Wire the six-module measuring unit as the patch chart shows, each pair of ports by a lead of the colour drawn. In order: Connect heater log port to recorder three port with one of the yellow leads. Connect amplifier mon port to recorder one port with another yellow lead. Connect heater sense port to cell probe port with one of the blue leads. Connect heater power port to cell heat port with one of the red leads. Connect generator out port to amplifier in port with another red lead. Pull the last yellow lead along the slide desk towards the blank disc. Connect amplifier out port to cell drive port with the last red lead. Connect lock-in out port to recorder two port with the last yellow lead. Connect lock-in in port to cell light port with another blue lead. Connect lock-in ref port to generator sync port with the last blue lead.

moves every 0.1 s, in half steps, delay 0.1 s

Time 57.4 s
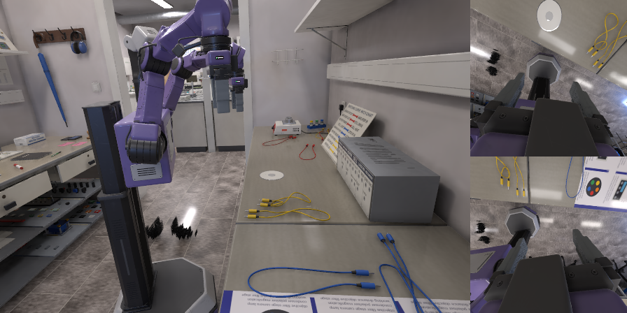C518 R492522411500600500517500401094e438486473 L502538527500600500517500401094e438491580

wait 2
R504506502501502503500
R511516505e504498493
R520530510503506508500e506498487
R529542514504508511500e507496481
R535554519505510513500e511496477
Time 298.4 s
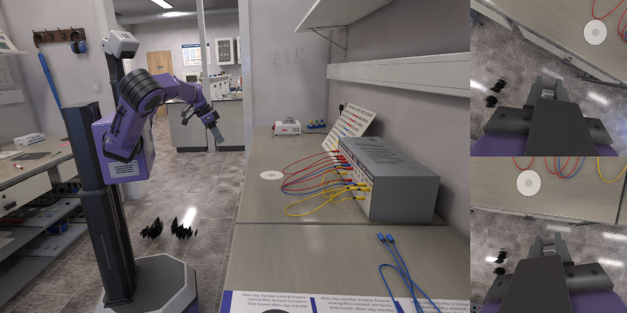C518 R488568512542591508519500402026e444508427 L476568576542590509519500402026e405511639

B566498475
B571498474
B574497473
B575497475
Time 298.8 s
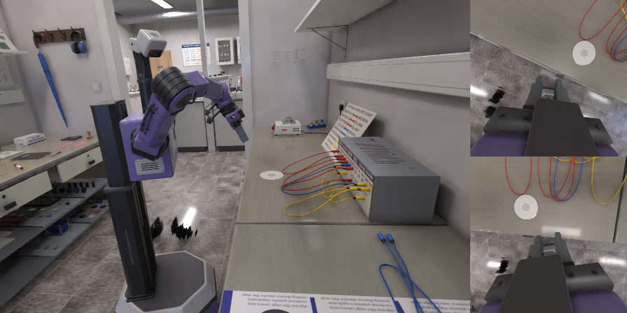C518 R515568510542591506513500401026e466508428 L506568575542590506514500401026e439511642

B574497476
B573497479
B571497480
B567497482
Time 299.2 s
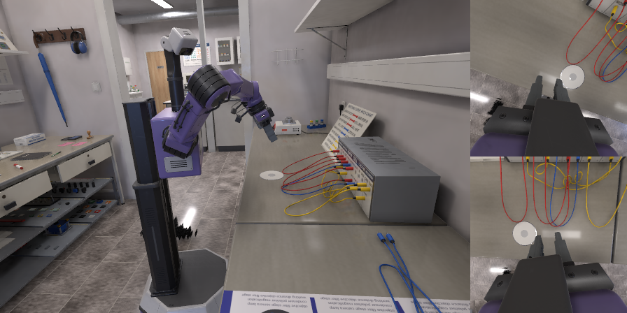C518 R541568507542591504508500400026e484508428 L535568572542590504508500400026e466511643

B561497485
B554498489
B546498492
B538498494
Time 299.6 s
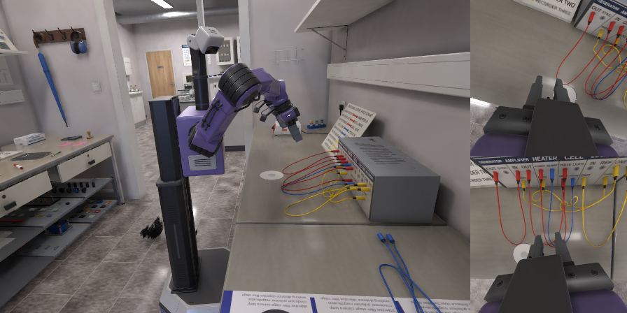C518 R564568503542591502503500400026e504508426 L561568568542591502504501400026e497511642

B529498494
B519499498
B509499501
hold
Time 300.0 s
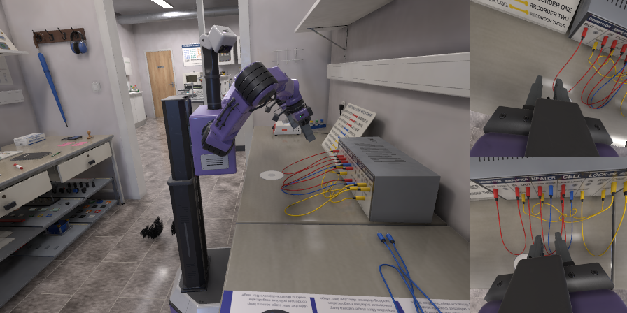C518 R574568502542591501502500400026e514508426 L573568567542591501502501400026e512511641

hold
hold
hold
hold
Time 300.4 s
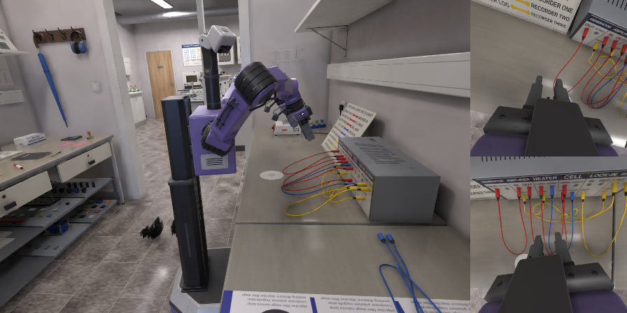C518 R574568502542591501502500400026e516508426 L572568567543590501503500400026e512511642

hold
hold
hold
hold
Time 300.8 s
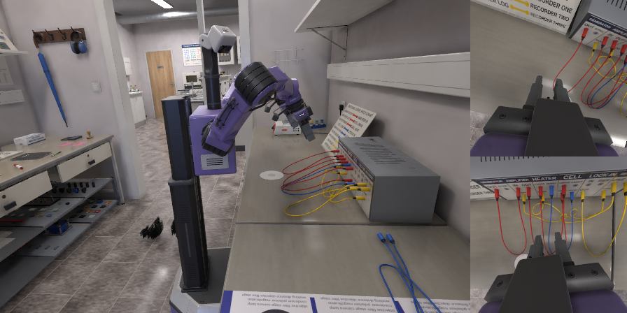C518 R574568502542591501502500400026e515508426 L572568567543590501502500400026e513511642

R512500490500496500500 B500500500
R522502477500490500500
R540502455500478500500
R553504432500468500500
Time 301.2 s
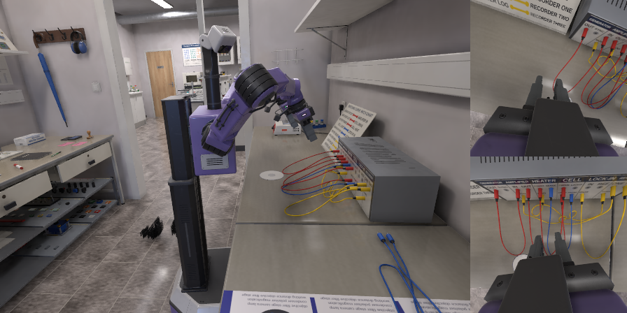C518 R576568500542591502505500400026e515509425 L572568567543590501502500400026e513511642

R563506404500458500500
R560510382500452500500e469604418
R545514366500446500500e453614419
R527518359498442499500e442616427
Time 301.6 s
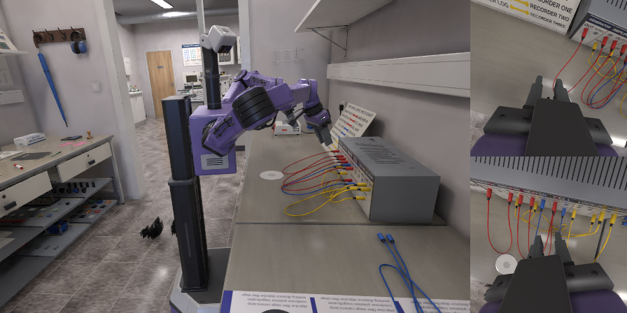C518 R587569482540591515533501405026e511527410 L572568567543590501502500400026e513511642

R510522356498438499500
R506522356498438499500
R511520354498436499500
R520518354498436499500
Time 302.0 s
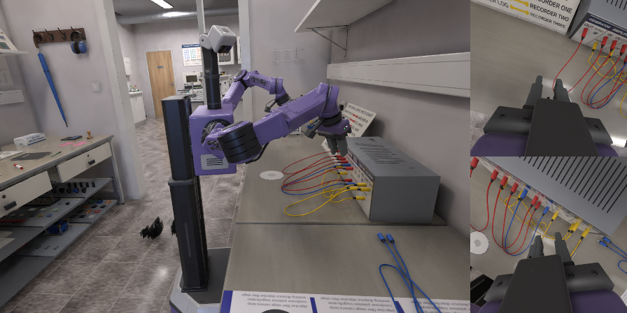C518 R589573457532590528564501423026e501543401 L572568567543590501502500400026e513511642

R528514351498436499500
R535512352500436500500
R536518357500438500500
R536530368498442499500
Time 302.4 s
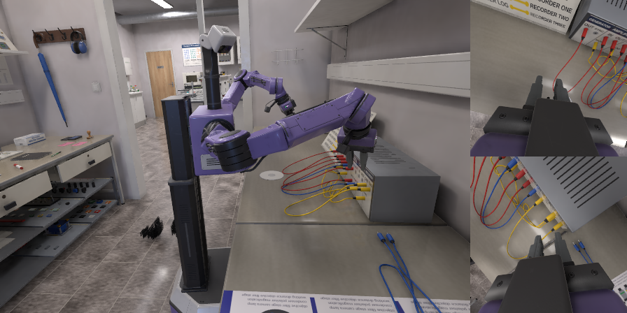C518 R594576432520590538587501451026e501544401 L572568567543590501502500400026e513511642

R531556382498448499500
R528580398498456499500
R523602418498464499500
R518612435498472499500
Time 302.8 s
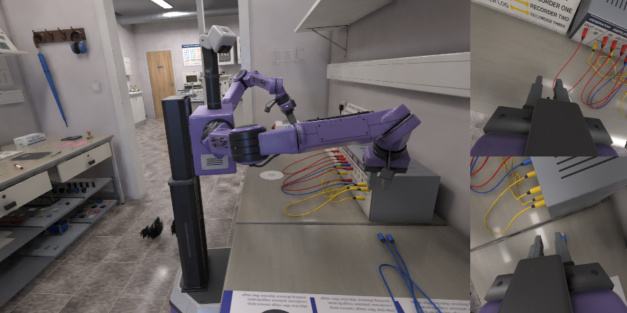C518 R599587414509590542597501477026e511543405 L572568567543590501502500400026e512511642

R514606453498480499500
R510590470498486499500
R508562484e521520508
R505538494498496499500e513514504
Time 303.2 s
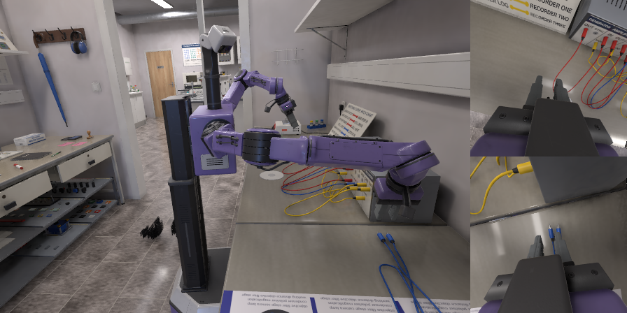C518 R600603407505590543599500487026e517546407 L572568567543590501502500400026e513511642

R503518499e502510501
hold
hold
hold
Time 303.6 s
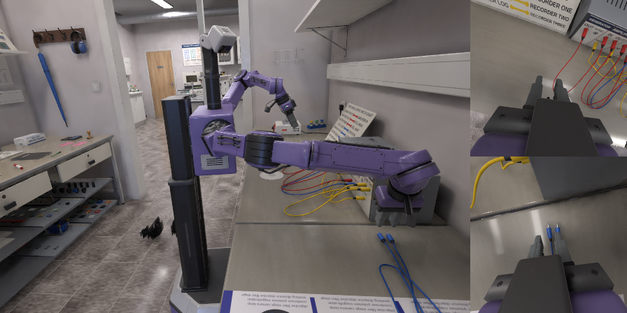C518 R601606407505590542599500487026e517547407 L572568567543590501502500400026e513511642

R499506502500500500497
R498516504500500500495
R498530508
R497542510
R497546512
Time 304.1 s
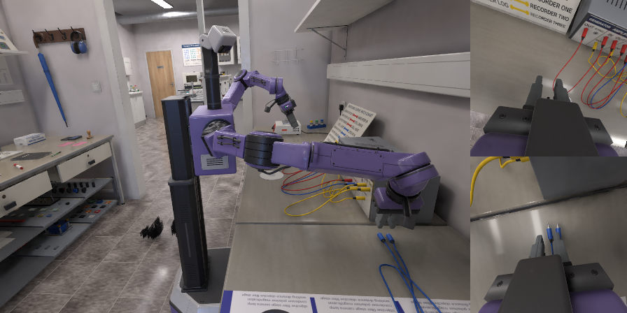C518 R600609408505591542599500487021e517548407 L572568567543590501502500400026e513511642

R497548510
R499542506
R499536502
R500526500
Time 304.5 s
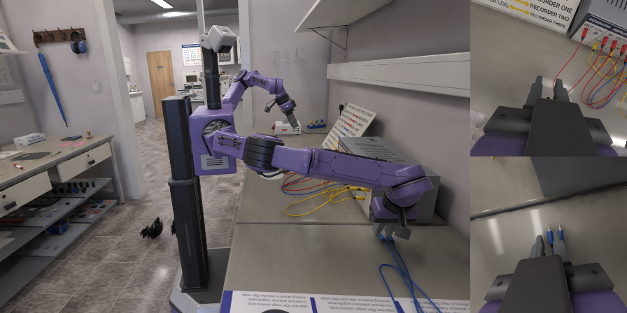C518 R600616409505590542599500487021e518550407 L572568567543590501502500400026e513511642

R500518500
hold
R503506499499500502479
R502500501
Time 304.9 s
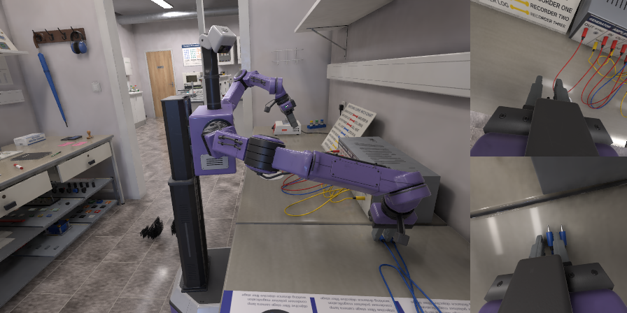C518 R600619409505590542599500487021e518551407 L572568567543590501502500400026e513511642

R503498499
R504492500
R503484499
R498466504501502498500
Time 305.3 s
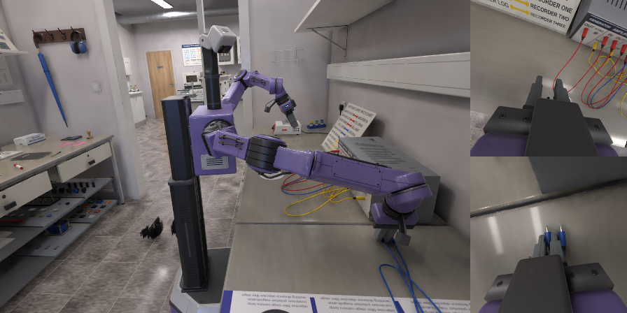C518 R601619409505591542599501487011e519550408 L572568567543590501502500400026e513511642

R491448509501506498500
R482424518500512500500
R471406528500518500500
R457390541500526500500
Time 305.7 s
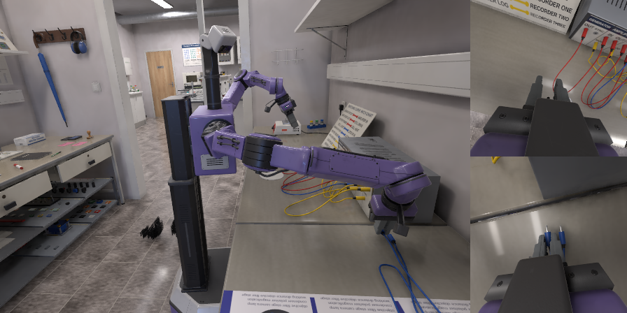C518 R599610411507591541599500483011e512547405 L572568567543590501502500400026e513511642

R446382551500532500500
R438376559502536501500
R434374561502538501500
R436374562502540501500
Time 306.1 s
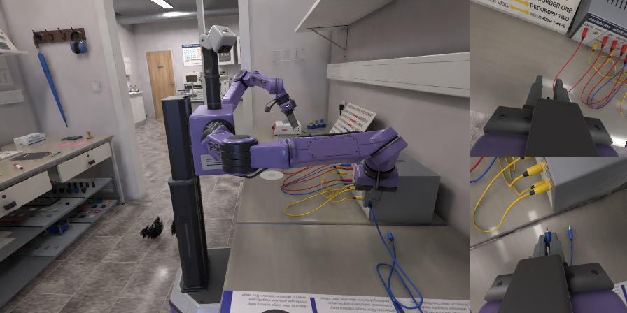C518 R590590419515591539594499465011e497550400 L572568567543590501502500400026e513511642

R438378563501542503500
R442390569501546503500
R450406576501552503500
R466428583502562501500
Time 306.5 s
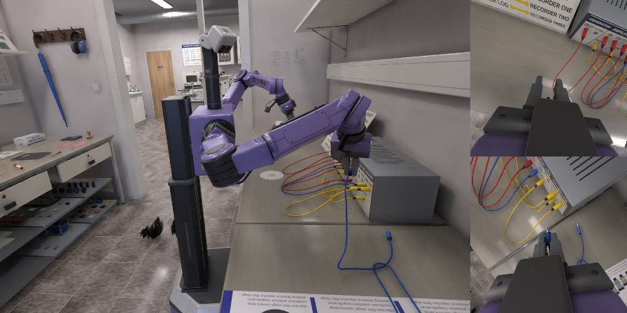C518 R580571430524591534582499443011e491554398 L572568567543590501502500400026e513511642

R486450591502570501500
R512474593502576501500
R535496593500576500500
R554524589501574498500e556444514
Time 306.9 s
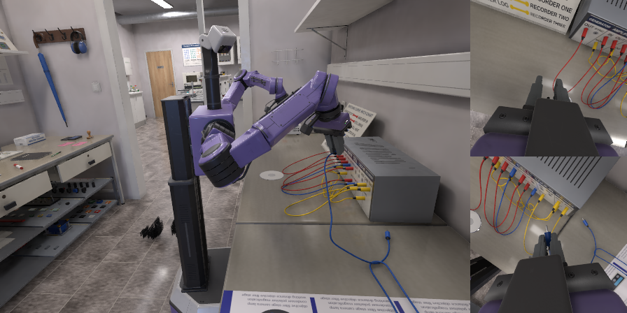C518 R579562445536591522553500415011e493549399 L572568567543590501502501400026e513511642

R565548585501572498500e567438522
R562576582501566498500e574446527
R555596578501562498500e577450533
R542608569501554498500
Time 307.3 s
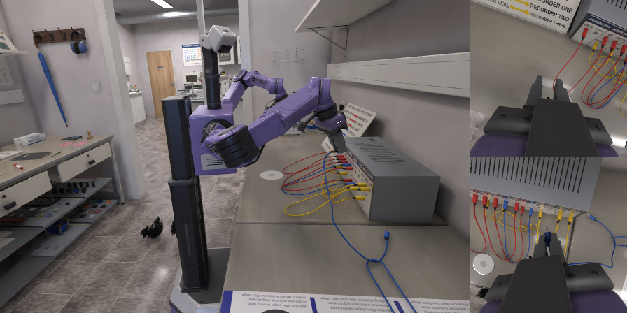C518 R587569457541591507519499402011e502541402 L572568567543590501502501400026e513511642

R529610559501546498500
R523600540501532498500
R519586525501520498500
R519562511503510499500
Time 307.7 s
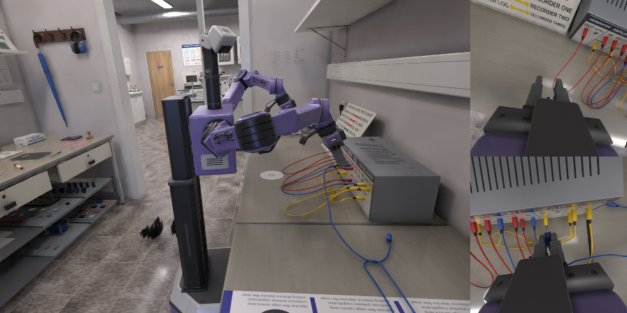C518 R593586468542591495491499400011e514536408 L572568567543590501502500400026e513511642

R519542503
R517524497
R515512496
R514504498
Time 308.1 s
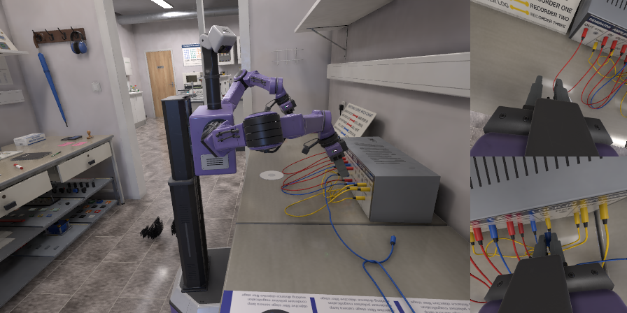C518 R597595469542590494486500401011e518536410 L572568567543590501502500400026e513511642

R512500499
R510500498
hold
hold
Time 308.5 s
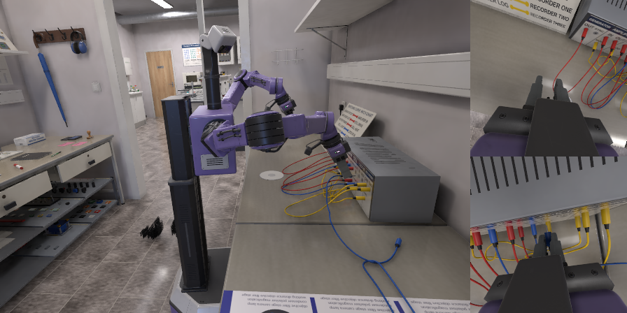C518 R599596469542590494486500401011e519536410 L572568567543590501502500400026e513511642

hold
hold
hold
hold
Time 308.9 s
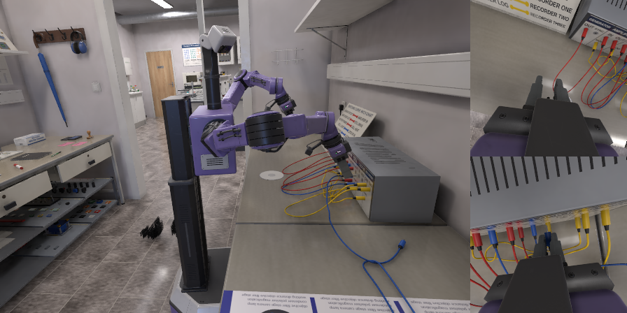C518 R599596468542590494486500401011e519536410 L572568567543590501502500400026e513511642

hold
hold
hold
R504500500
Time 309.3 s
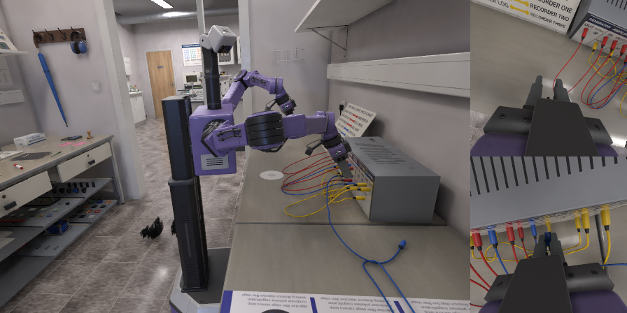C518 R599596468542590494486500401011e519536410 L572568567543590501502500400026e513511642

R507500499499502502500
R510500498
R512498497e509504504
R512498497
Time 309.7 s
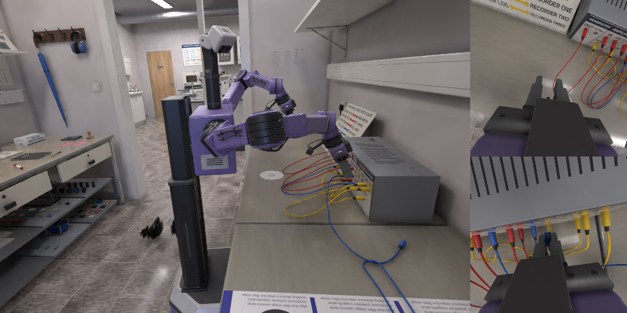C518 R600596468542591494486500401011e520535411 L572568567543590501502500400026e513511642

R514498498
R512500497
R512500499
hold
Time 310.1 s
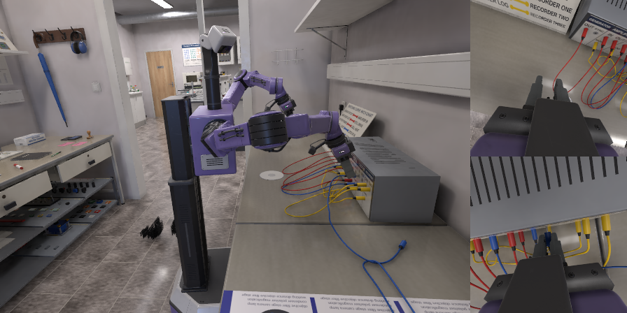C518 R602596468541591494486500401011e521536412 L572568567543590501502500400026e512511642

hold
hold
R512500497
R520500496
R525500494
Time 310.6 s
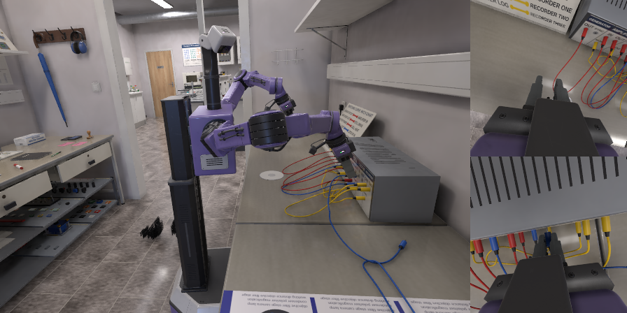C518 R603596468541591494486500401011e522536412 L572568567543590501502500400026e512511642

R524500496
R527500495
R529500494
hold
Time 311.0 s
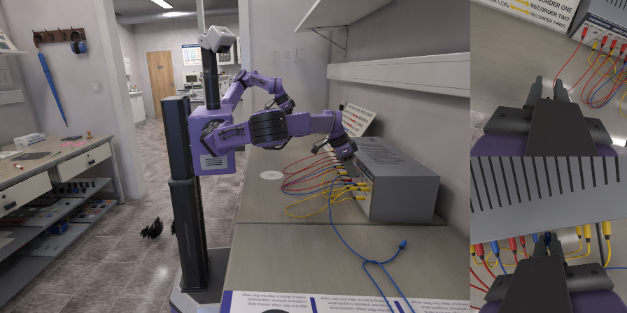C518 R604595468540592494486500401011e523535413 L571568567543590501502500400026e512511642

hold
hold
hold
R513500495
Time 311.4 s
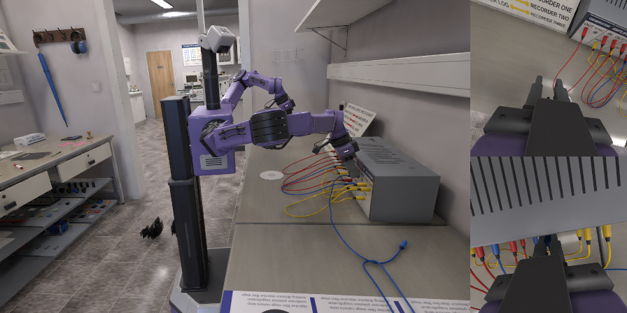C518 R605596468539592494486499401011e523535414 L571567567543590501502500400026e512511642

R506500496
R501500498
R496500500
hold
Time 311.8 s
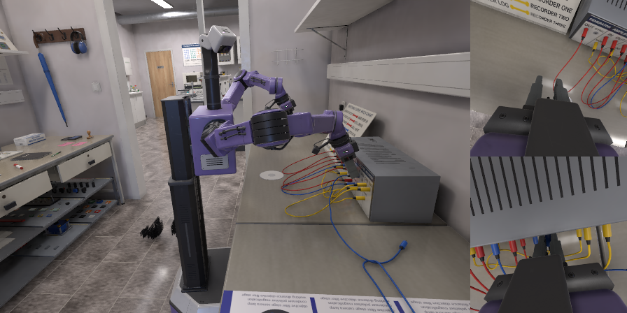C518 R605596468541591494486499401011e523535413 L572568567543590501502500400026e512511642

hold
hold
hold
R498498499500500500512
hold
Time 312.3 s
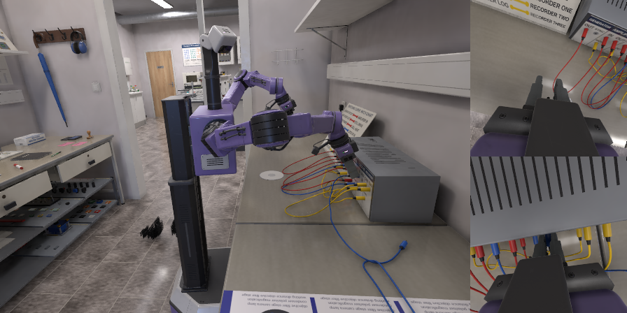C518 R605596468542591494486500401011e522535413 L572568567543590501502500400026e512511642

R498498499
hold
hold
R497494501
R493486501
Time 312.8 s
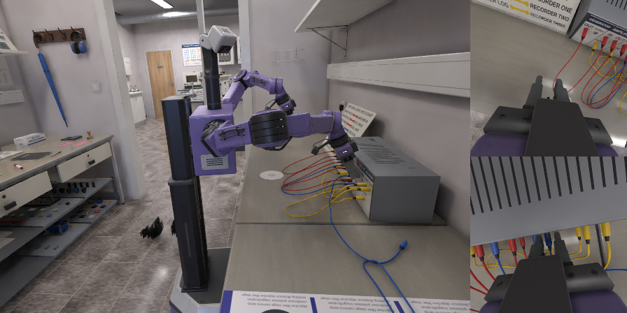C518 R604595467542591494485500401023e522535413 L572568567543590501502500400026e512511642

R486472497500498500500
R478460491500494500500
R468450471500486500500
R458448446500478500500
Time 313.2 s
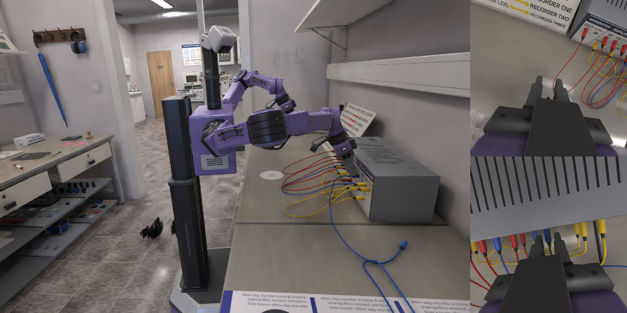C518 R602591467542591494487500401023e518535410 L572568567543590501502500400026e512511642

R451458414500468500500
R447472390499458502500
R443488372499450502500
R444500364499446502500
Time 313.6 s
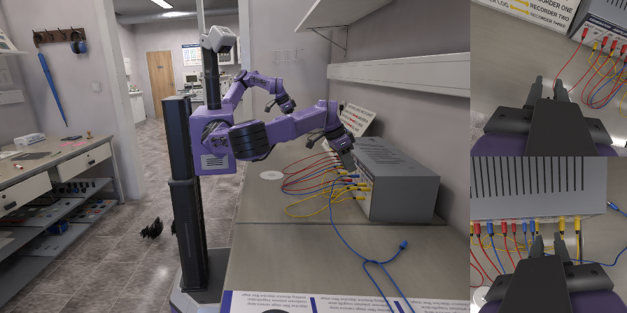C518 R595584455542591501503500400023e506542403 L572568567543590501502500400026e512511642

R454512362499444502500
R473520364499444502500
R503530370499446502500
R534538376500450500500
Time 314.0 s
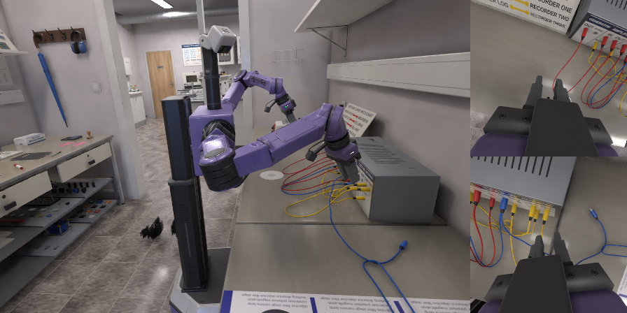C518 R587585433540591514534500406023e489557398 L572568567543590501502500400026e512511642

R564548382500456500500
R583554389500462500500
R589558399498466499500
R584558410498472499500e602452528
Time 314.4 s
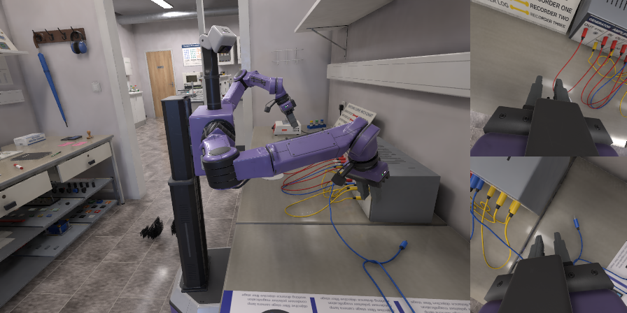C518 R595592413534591525559501419023e494554399 L572568567543590501502500400026e512511642

R568556429496478498500
R551552449498484499500
R532540471
R516528486498496499500
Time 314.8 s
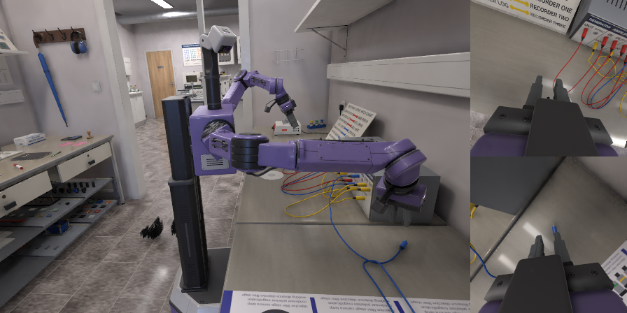C518 R608602400529591530570501429023e510547404 L572568567543590501502500400026e512511642

R504516495
hold
hold
hold
